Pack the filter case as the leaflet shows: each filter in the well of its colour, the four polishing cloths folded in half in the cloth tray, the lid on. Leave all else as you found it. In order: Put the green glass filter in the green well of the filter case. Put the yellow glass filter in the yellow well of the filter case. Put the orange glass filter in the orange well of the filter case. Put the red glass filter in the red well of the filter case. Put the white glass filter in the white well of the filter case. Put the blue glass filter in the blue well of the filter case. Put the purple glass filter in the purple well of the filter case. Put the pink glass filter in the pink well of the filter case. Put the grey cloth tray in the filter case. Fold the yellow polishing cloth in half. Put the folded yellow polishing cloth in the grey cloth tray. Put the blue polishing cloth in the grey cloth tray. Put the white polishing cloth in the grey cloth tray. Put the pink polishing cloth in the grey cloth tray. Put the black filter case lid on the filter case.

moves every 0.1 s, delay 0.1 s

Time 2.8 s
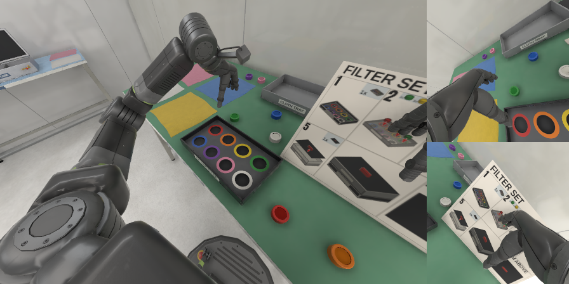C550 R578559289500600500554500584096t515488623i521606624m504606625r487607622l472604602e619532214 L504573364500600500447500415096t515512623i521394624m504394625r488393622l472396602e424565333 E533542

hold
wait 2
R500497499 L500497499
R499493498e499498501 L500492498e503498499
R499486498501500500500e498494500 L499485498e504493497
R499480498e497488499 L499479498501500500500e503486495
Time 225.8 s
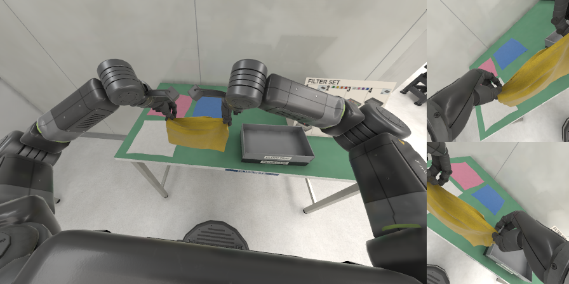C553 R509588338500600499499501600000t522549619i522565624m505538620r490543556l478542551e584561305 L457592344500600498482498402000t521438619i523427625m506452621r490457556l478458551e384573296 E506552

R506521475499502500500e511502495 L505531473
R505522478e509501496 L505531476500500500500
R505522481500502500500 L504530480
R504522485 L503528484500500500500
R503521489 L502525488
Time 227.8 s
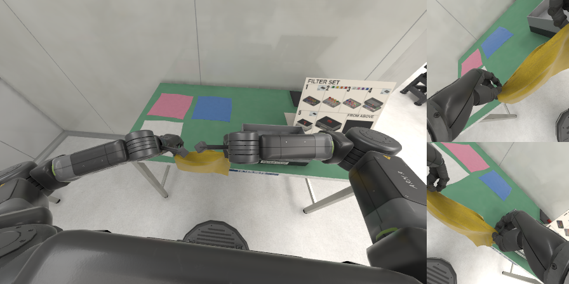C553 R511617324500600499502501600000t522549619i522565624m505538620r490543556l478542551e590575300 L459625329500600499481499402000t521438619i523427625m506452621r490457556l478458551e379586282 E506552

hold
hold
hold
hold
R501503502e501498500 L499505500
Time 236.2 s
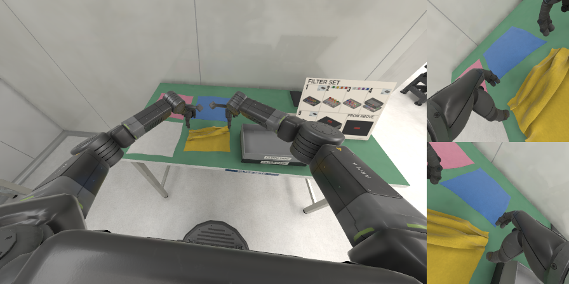C553 R518639394500600499502501600070t515504625i524589625m506590625r490541566l478539559e564576307 L465640394500600498481498402070t515496624i523410625m506411625r490460566l478461560e412589308 E506552

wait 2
R500499498 L500498498
R499499496 L499498497 B502499500
R497499494 L498498495 B504498500
R496499493e502498500 L496499493 B506496500
R496500492e503498500 L495499491 B508495500
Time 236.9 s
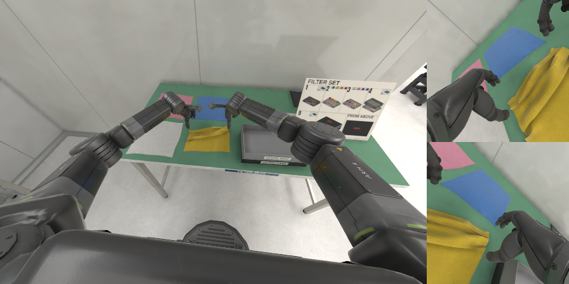C553 R517639393500600499502501600070t515504625i524589625m506590625r490541566l478539559e565577307 L465639394500600499481499402070t515496624i523410625m506411625r490460566l478461560e412589308 E506552

R494499490 L494499489 B511494500
R493499488 L493498488 B512493500
R491499487 L491499487 B513492500
R491499485 L490499486 B513492500
R490498485 L491498485 B514492499
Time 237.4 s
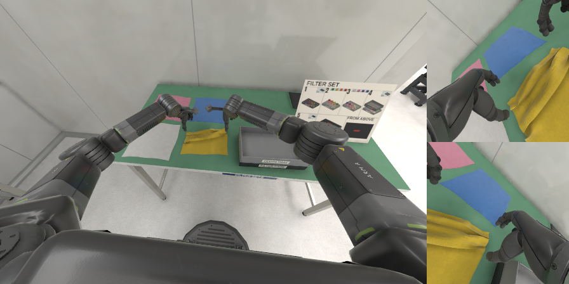C553 R514639388500600499502501600070t515504625i524589625m506590625r490541566l478539559e567576307 L461640388500600499481499402070t515496624i523410625m506411625r490460566l478461560e406590304 E506552

R491499485 L490499486 B514492499
R491499486 L491499486 B513492500
R492499487500499500500 L491499487 B512492500
R492499488 L493499487 B511493500
R494499489 L494498489 B510494500
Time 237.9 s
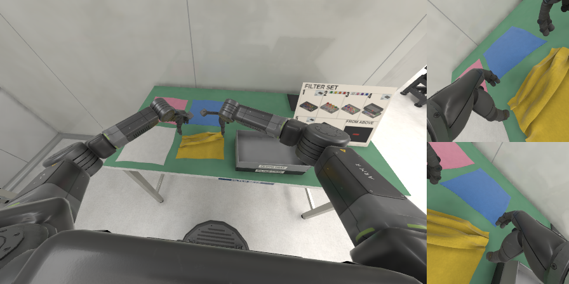C553 R509639382500600499502501600070t515504625i524589625m506590625r490541566l478539559e568577306 L456640382500600499481499402070t515496624i523410625m506411625r490460566l478461560e398590299 E506552

R495499490 L495498491 B509495500
R496498493 L495499493 B507496500
R497499495 L497499495 B504498500
hold
R499498497
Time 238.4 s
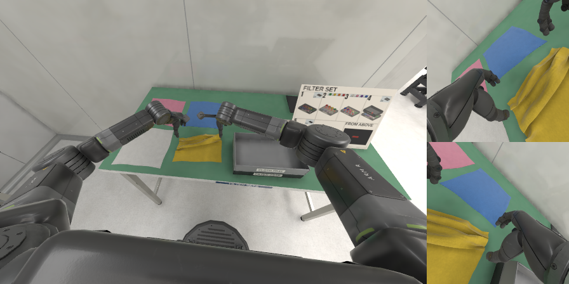C553 R506639378500600499501501600070t515504625i524589625m506590625r490541566l478539559e568578305 L453640378500600498481498402070t515496624i523410625m506411625r490460566l478461560e394590296 E506552

hold
hold
hold
R501501499499499500500 L500501497499501500500
R500503497498498500500 L499502493498502501500
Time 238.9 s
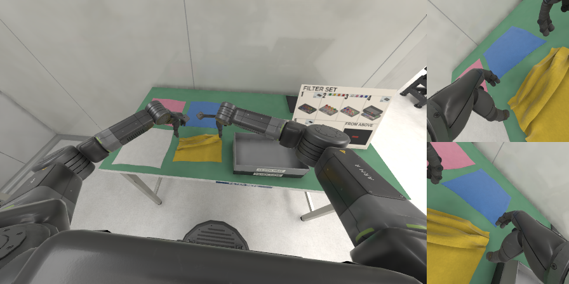C553 R506639378500600499501501600070t515504625i524589625m506590625r490541566l478539559e568578306 L453639378500600499481499402070t515496624i523410625m506411625r490460566l478461560e395590297 E506552

R499506496495497500500 L497506487496503502500
R498509495493495500500 L496508482494505502500
R498511494492494500500 L495511480492506502500
R498512494492494500500 L494511480492506502500
R499511495494495500500 L496511484493505502500
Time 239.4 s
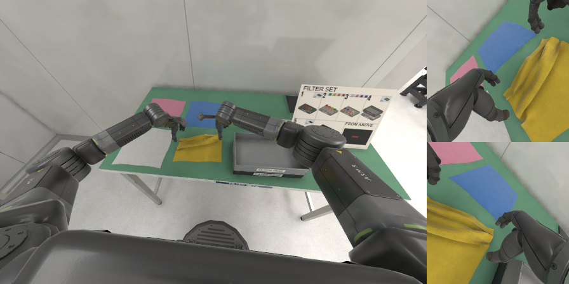C553 R505643376501599490495510599070t515504625i524589625m506590625r490541566l478539559e566579306 L451643372497600491475490404070t515496624i523410625m506411625r490460566l478461560e393590295 E506552

R499510497496497500500 L498510488495504501500
R500510498498498500500 L499509493
R500510498 L500509495
R501510498 L500509497
R501509498 L501509498
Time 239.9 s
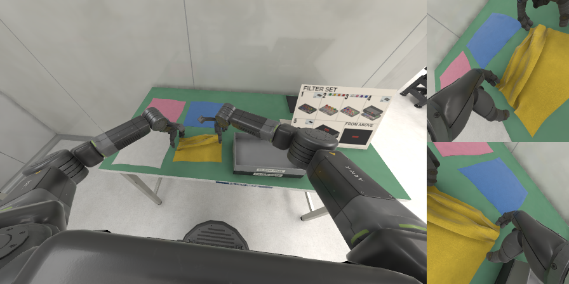C553 R504649375502599483489517598070t515504625i524589625m506590625r490541566l478539559e563581306 L449649366495599484470483406070t515496624i523410625m506411625r490460566l478461560e392590293 E506552

R501509499 L501509499
R501507499 L501508499
R501504499
R501501499
hold
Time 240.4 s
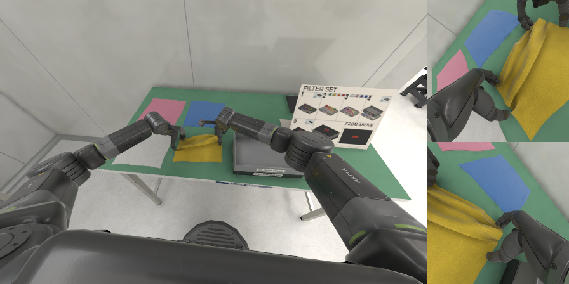C553 R504653375502599483489517598070t515504625i524589625m506589625r490541566l478539559e562583305 L449653366495599484470483406070t515496624i523411625m506411625r490460566l478461560e392592293 E506552

hold
R502501501 L501500505
R502501503i500502501m500501501 L501500511
R503501505 L502500516m500499501
R504501506i500504500 L502500517i501498500
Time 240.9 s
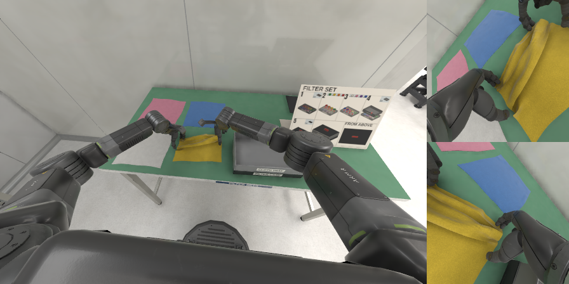C553 R504653376501599484489516598068t515504625i524586626m506587625r490541566l478539559e562583306 L450653370495599484469483406069t515496624i524413625m506412625r490460566l478461560e394592294 E506552

R505501507 L502500517i501497500
R504501507i500506499m500503500 L502500516i501496500m500496500
R504501507i500506500m500504501 L502500516i500496500
R504501506i500506500m500505501 L502500516m500495500
R505501506 L502501517i499495500
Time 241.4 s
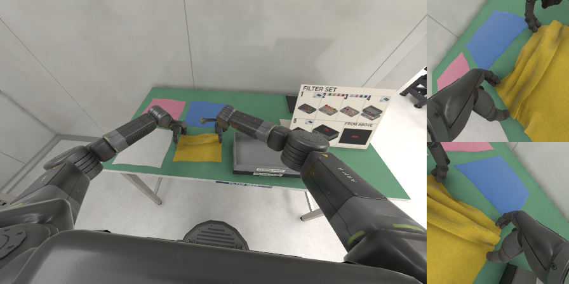C553 R505653379501599484489517598069t515504625i524588626m506587626r490541566l478539559e559583306 L450653377495599484469483406068t515496624i524413625m506412625r490460566l478461560e399592299 E506552

R505502506i500505499m500505500 L502501516m500496501
R505502507i500505499m500506500 L502501516i500494500
R504502507 L501501517
R504502507 L502501517i500494500
R504502507m499506500 L502501516
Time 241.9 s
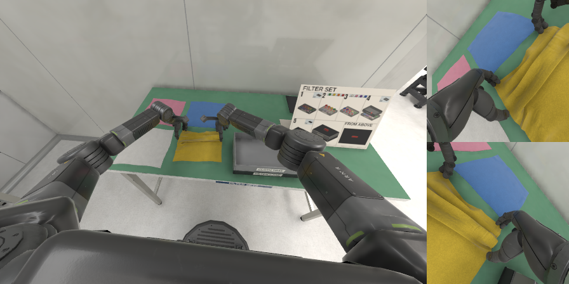C553 R506653382501599484489516598070t515504625i524590625m507588625r490541566l478539559e557583307 L451653386495599484469483406069t515496624i524412626m507412625r490460566l478461560e405592304 E506552

Rm499507500 L502501510m500495500
Li500495499
hold
Ri499503499
Lm499497500
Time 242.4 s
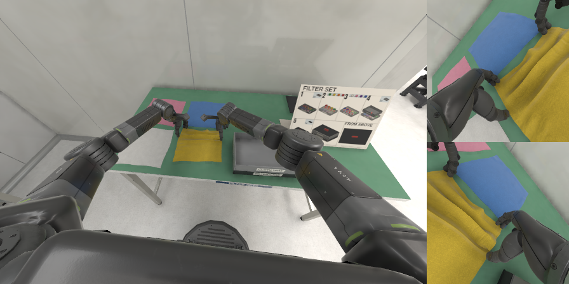C553 R506653384501599484489516598071t515504625i524590625m506589625r490541566l478539559e555582307 L451653389495599484469483406071t515496624i524409626m507410625r490460566l478461560e408591306 E506552

Li500497499
R503501500i500501500 Li500498499
Rm500506501 L500501500
R503499499t500505500i501493501m500496501 L500498500t500494500i500506500m500504500
R503494499t500510500i501492501m500495501 L500494499i500507500m500510500
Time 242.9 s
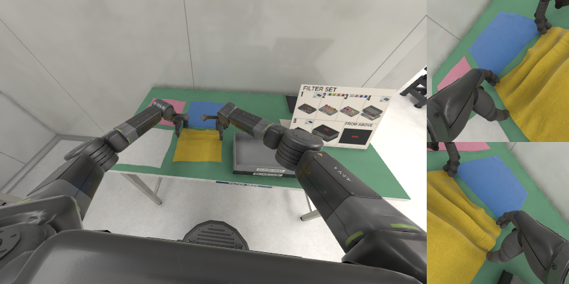C553 R506653384501599484489516598071t515504625i523591625m506589625r490541566l478539559e555582306 L451653389495599484469484406071t515496624i524409625m506410625r490460566l478461560e408591306 E506552

R502489497m500495500 L500488497t500494500i500507500m500505500
R501483494501501500500t500503500i500495500m500495500e512491503 L501482493501499500500t500495500i500507500m500505500e489493498
R499484490504502500500t500502500i500496500m500495500 L501483488504498500500t500497500i500502501m500501500
R500489487507503500500i499499500m500498500l501500500 L500489484507497499500t501489499i500506500m500506499r500500498l501500498
R498496485510504500500t501512499i499495500m500495499r500500498l501500499 L501496481510496498500t500499500i500501500m500501500r500499500l501500500
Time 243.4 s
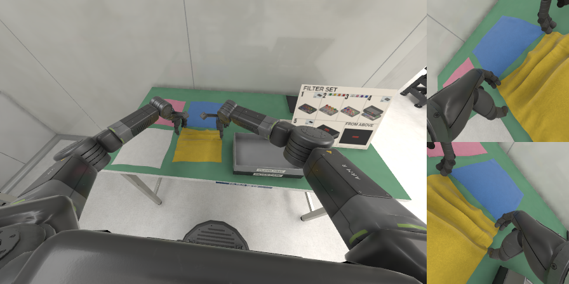C553 R506648381502599487491513599053t515513625i524581626m506581626r490541566l478539559e560580306 L451648385495599487471486405054t515487624i524418625m506419625r490460566l478461560e404589304 E506552

R498499484511505500500t500502500i500498500m500498500r500499500l501500500 L500499481511496497500t501489499i500507499m500506499r500500499l500500499
R497500484511504501500t500498500r500500501 L501500480511496497500t500503501i500500501m500499501r500500501l500500501
R498500484511504501500m500501500 L501500480510496497500m500499501
R499502485510504500500 L502501481510496497500
R498502487510504500500 L501502483510496498500
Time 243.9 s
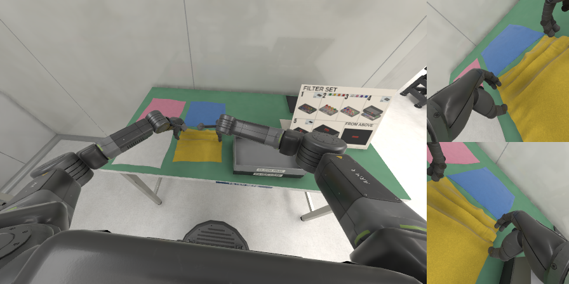C553 R505648375501600506498494600049t515515625i524579626m506579625r490540566l479539559e570583304 L451648377500600505478505403048t515484625i524421626m506421625r490460566l479461560e394593293 E506552

R499504490508503500500 L501504486508497498500
R499506493 L501506490
R500508496502501500500 L501508494
R500510498e497503499 L501509497501500500500
R500511497 L501510498
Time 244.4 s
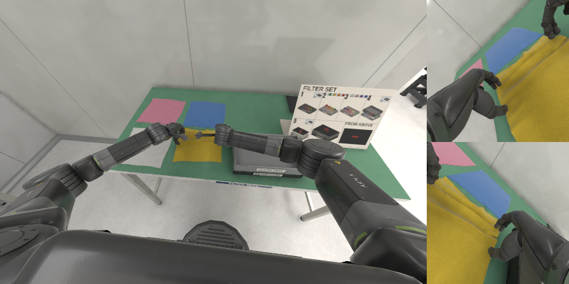C553 R504651372501599515502485599050t515515624i524579626m506579625r490540566l479539559e571587302 L452651373502599514481514403049t515485625i524421626m506421626r490460566l479461560e390597286 E506552

R500508496 L500509497
R500506492 L500506496
R501503489 L500503493
R500503487t501497500 L499503492t500502500
R499502486t501494500 L499502491t500504500
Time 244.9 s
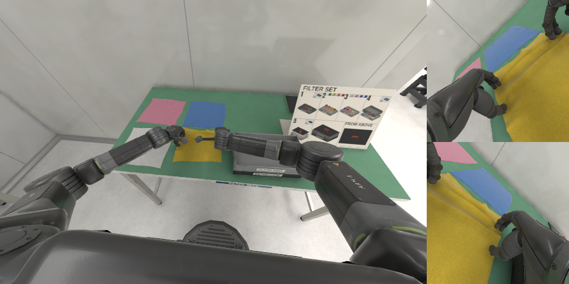C553 R504654369501599515502485599044t515520624i524579626m506579625r490540566l479539559e571589301 L451654371503599515481515403045t515481624i524421626m506421626r490460566l479461560e390599285 E506552

R499502485t501492501 L499502490t500507500i500500499
R499502484t500490501 L500502490t500509501
R500503487498500500500t500489501 L500502491498500501500t500510501
R500503492496500500500t500488501 L500503494496500501500t500511501
R501503496495500500500t500487501 L500503497495500501500t501511500
